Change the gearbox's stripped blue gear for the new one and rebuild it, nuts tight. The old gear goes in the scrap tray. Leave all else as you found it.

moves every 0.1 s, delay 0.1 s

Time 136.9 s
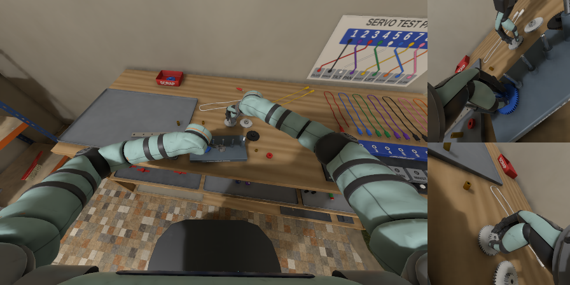C556 R522634375500600500454500589011t512527604i521551605m505551605e580580299 L490627334500600500503500400010t513474604i520452605m505449605e418590293 E501548

Lt500490497
Lt500489497i498506498m500506498
L500499499t500492498i499505499m500504498
Lt500497500i500502500m500501500
L499498499t500501500i500499500m500499500
Lt500501500i500498500m500499500
L500498499t500502500i500498500m500498500
L500493499t500502500i500498500m500497500
L500486499t500506500i500493500m500494500
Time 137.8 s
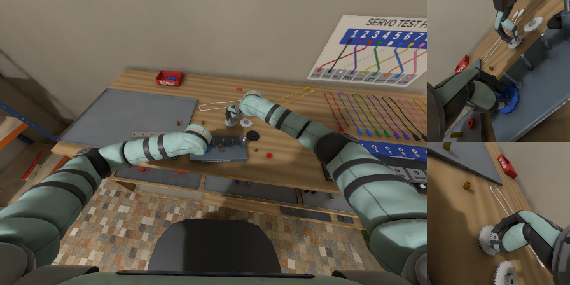C556 R522634375500600500454500589011t512527604i521551605m505551605e580580299 L490626334500600501503501400016t513476605i521449606m505446605e418590293 E501548

R500497498 L500478499t500507500i499490500m500493500
R499493498t502511497i498493498 L500471500t500505500m500495500
R498484495501501500500 L498467499
R495476489501503500500e508490502 L494467499500501500500t500499500i500500499m500501500
R490472479500506500500 L482474500500505501500
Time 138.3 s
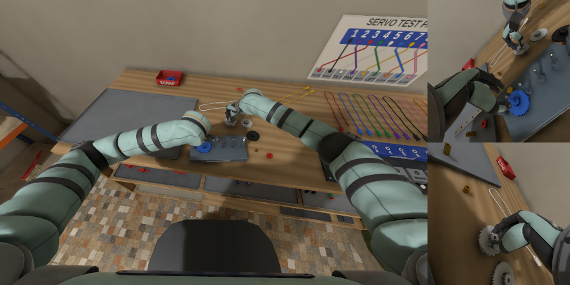C556 R520628373500600501456499590011t513527604i520551606m505551605e583578299 L489612334500600501502501400029t513482605i520440606m506440605e417584296 E501548

R484471470499509500500 L468483503500508501500
R480472464500511500500 L456492504499510500500i500501500
R478473461500512500500 L449499505499511500500
R477475459499512500500 L448506505500511500500
R477479458499512500500 L449511505500511500500
